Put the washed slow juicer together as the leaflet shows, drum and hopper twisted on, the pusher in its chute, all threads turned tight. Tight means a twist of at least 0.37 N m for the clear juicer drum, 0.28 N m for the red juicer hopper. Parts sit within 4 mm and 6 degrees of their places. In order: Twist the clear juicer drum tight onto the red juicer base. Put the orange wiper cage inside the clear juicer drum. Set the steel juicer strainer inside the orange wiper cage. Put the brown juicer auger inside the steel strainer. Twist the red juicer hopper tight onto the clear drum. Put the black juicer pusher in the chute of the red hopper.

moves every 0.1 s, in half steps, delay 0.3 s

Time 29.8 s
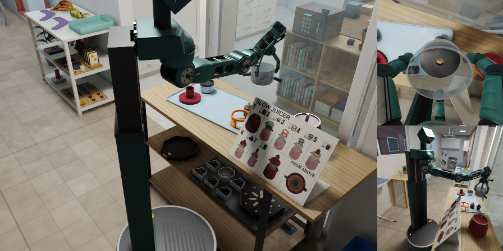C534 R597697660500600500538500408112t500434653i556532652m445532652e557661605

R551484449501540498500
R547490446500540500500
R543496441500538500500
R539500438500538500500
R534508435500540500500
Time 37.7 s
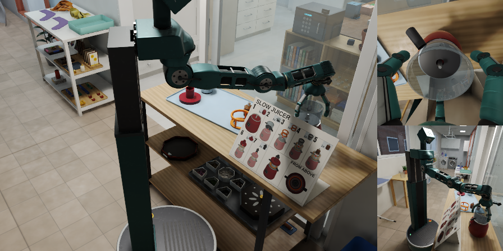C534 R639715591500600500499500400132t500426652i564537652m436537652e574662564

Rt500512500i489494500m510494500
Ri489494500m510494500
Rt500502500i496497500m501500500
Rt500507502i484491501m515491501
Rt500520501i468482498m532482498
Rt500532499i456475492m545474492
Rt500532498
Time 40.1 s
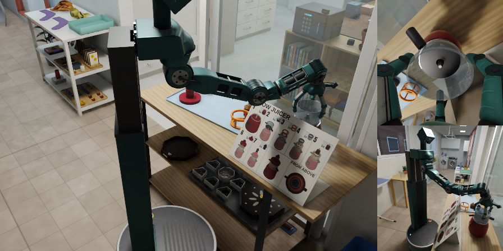C534 R639715591500600500453500412112t500435653i555532652m444532653e569678565

R500506500498514499500
R500506500498528499500
R500506500500544500500
R500506500500552500500
R500506500500558500500
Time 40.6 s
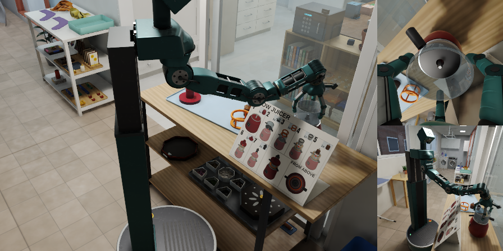C534 R639715591500600500450500413112t500435653i555532652m444532653e569679566

R500506500498558499500
R500506500498550499500
R500506500500540500500
R500506500500522500500
hold
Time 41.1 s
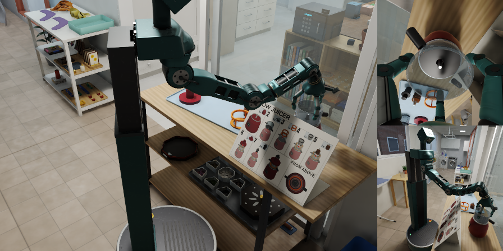C534 R639715591500600500415500447112t500435653i555532652m444532653e565685569

hold
R500508500t500522500i467480496m533480496
Rt500508501i489493501m511493501
Rt500499500i501500500m499500500
Rt500499500
Rt500499500i501501500m499501500
Rt500498500i501501500m499501500
Rt500495500i505503501m496503501
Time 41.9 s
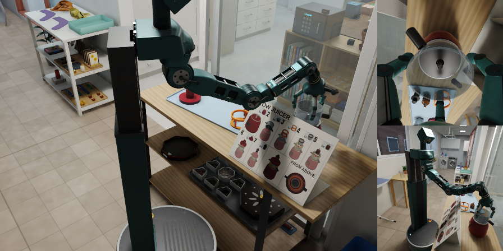C534 R639715591501600500409501459116t500433653i557533652m443533652e564686570

Rt500493499i507504500m493504500
R500500500500502500500i505503500m495503500
hold
R500500500500500500500
hold
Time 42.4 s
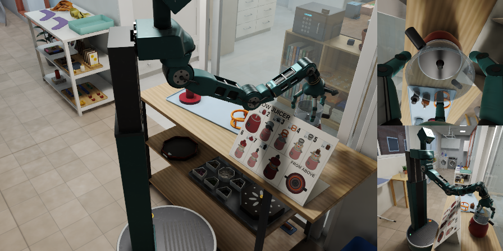C534 R639716591500600500409500459127t500428653i562536653m438536653e564686570

R500502500500496500500
R500500500500478500500
R500498500500456500500
R501498498500432500500
R500502500500416500500
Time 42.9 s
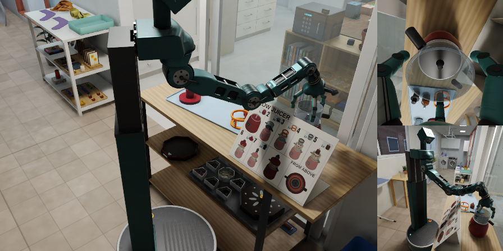C534 R639716592500600500410500457132t500425652i564537652m436537653e564686570

R500502500500408500500
R500502500500408500500
R500500500502420501500
R500500500502440501500
R500500500502466501500
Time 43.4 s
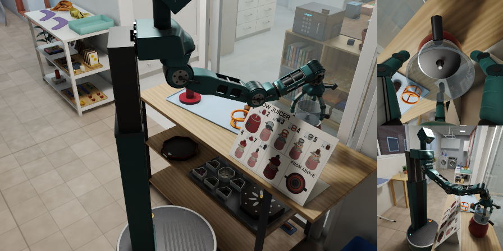C534 R639716592500600499448500415132t500425652i564537652m436537653e568680566

hold
R501502498500498500500
hold
hold
Rt500505500i498499500m502499500
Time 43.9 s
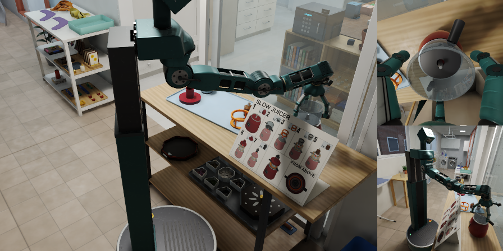C534 R639716592500600500491500400132t500425652i564537652m436537653e572668564

Rt500511500i493496500m507496500
Rt500513500i490494500m510494500
Ri490494500m510494500
Rt500494500i499500500m510494500
R500500500t500506502i485491501m514492501
Rt500521501i469482498m529483498
Rt500533498i455474492m543475492
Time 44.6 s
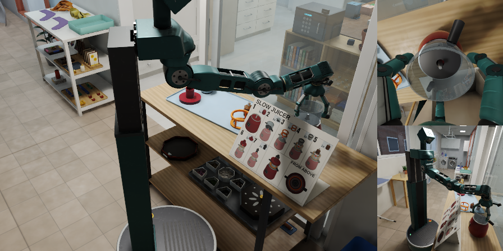C534 R639716592500600500491500400115t500434652i558533652m443533652e572668564

R501502502500502500500
R501504502500512500500
R501506502500522500500
R501508502500534500500
R501508502500544500500
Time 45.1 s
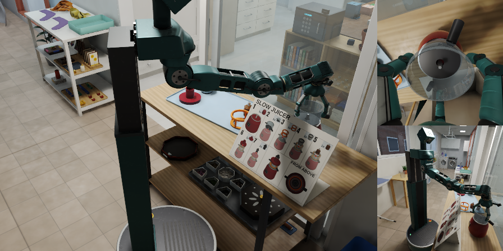C534 R639716591500600500489500401112t500435653i556532653m445532653e572668564

R501508502500548500500
R501508502500548500500
R502508501500550500500
R502508501500550500500
R502508501500548500500
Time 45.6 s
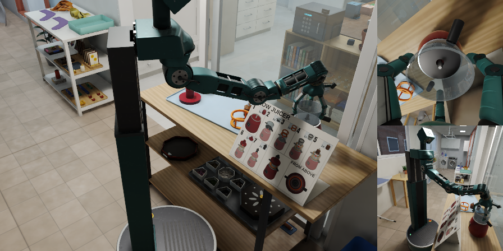C534 R639716591500600500457500410112t500435653i556532653m445532653e569677565

R502506501500548500500
R502506501500542500500
R502506501500534500500i456476491m543476491
R502506501500526500500i456476491
R502506501500520500500i456476491m543476491
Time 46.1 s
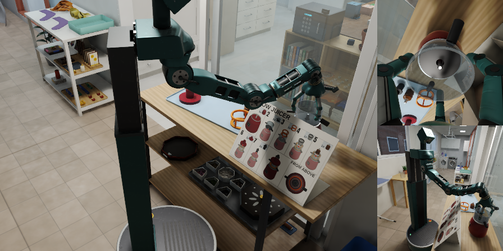C534 R639716592500600500424500434112t500435653i556532653m445532653e566683567

R502506501500514500500i456476491m543476491
R502506501500512500500i456476491m543476491
Ri455476491m543476491
Ri455477491m543476491
Ri455477491m543476491
Ri455477491m543476491
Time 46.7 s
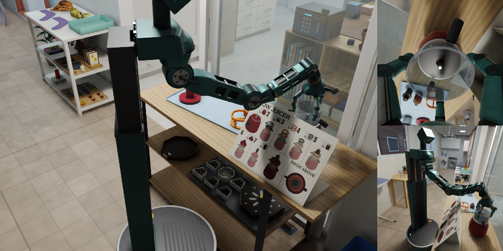C534 R639716592500600500416500446112t500435653i556532653m445532653e565685569

Rt500522500i466482496m533482496
R502506501500508500500t500508501i488494501m512494501
R502504501500504500500t500499500i501500500m499500500
Rt500499500
Rt500499500i501501500m499501500
Rt500498500i501501500m499501500
Rt500494500i505503501m496502501
Rt500493500i507504500m493504500
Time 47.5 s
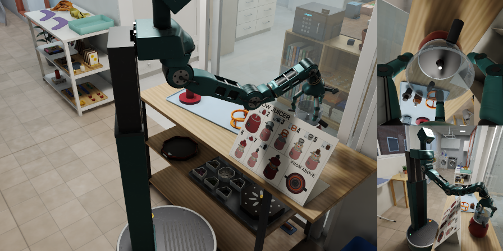C534 R639716591500600500416500446117t500433653i558534652m443533652e565685569

Ri505503500
Ri501501500
R500500500m499500500
R500482500
R498456501
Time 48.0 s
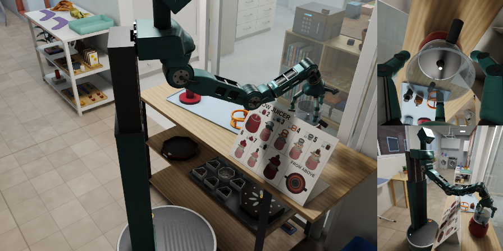C534 R639716592500600500415500447132t500426653i565537653m436537653e565685569

R495426505502498494500
R489410510503494488500
R480424520506490477500
R472452528508488469500
R465478532509488465500
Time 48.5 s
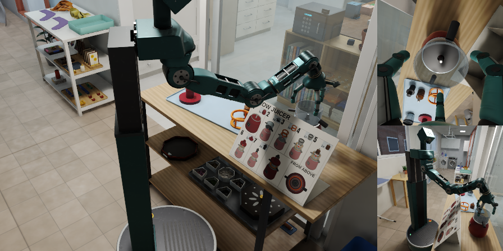C534 R639708592502600500415501447132t500425653i564537653m435537653e566682570

R466486532509488465500
R466488532510486463500
R469488531512486464500
R467488531512486464500
R468488533512488464500
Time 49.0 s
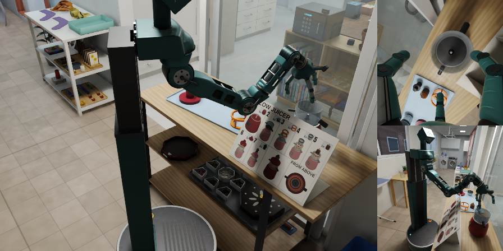C534 R632695600531595510426530439132t500425653i564537653m435537653e560693571

R468490533512488464500
R468490533512488464500
R459496537511486466500
R449502542508482469500
R437524551501480488500
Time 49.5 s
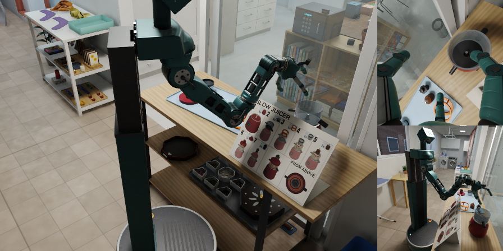C534 R625691607555580522446555437132t500425653i564537653m435537653e547708571

R430544554494480509500
R431558550488482524500
R437560543482484530500
R440560538479486532500
R440558538479486534500
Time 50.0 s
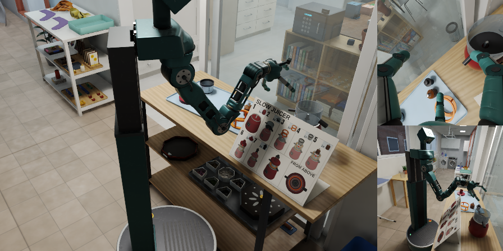C534 R609696620561571535465564431132t500425653i564537653m435537653e533718571

R438560537479486534500
R440558538477486531500
R440560540477486531500
R440560540477486531500
R440560540475486531500
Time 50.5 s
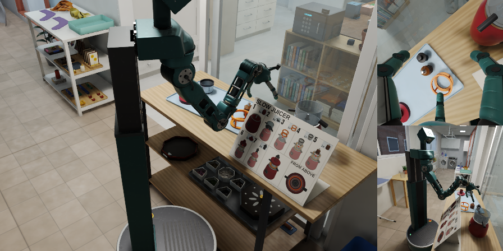C534 R593711630535590526460539417132t500425653i564537653m435537653e531718577

R440560538474486528500
R447568536477486525500
R455578529482488520500
R473570518489494511500
R488552507495498505500
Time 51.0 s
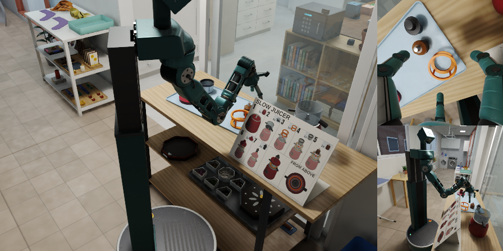C534 R577727639508599507465509407132t500425653i564537653m435537653e529715586

R498530501
R500512500
hold
hold
Rt500504501i498499501m502499501
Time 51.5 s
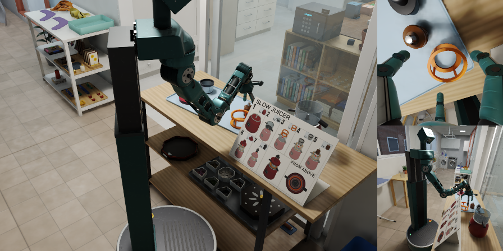C534 R572740642500600499469499405132t500425653i564537653m435537653e526717587

Rt500529507i492495504m511493505
Rt500557507i471483509m526485509
Rt500578495i460477509m542476508
Rt500582475i461478505m539477504
Rt500555475i477487501m524486501
Rt500527483i490494499m509495500
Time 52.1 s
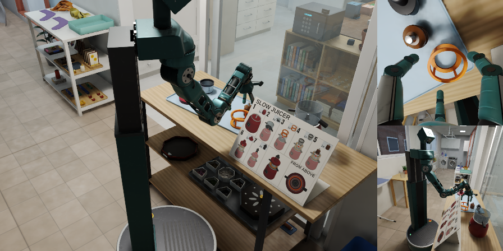C534 R572740642500600500469500405100t500453660i556532657m445532657e525717586

Rt500508493i493496498m506496499
Rt500502498i495497499
R501510498
R501530498
R501544496
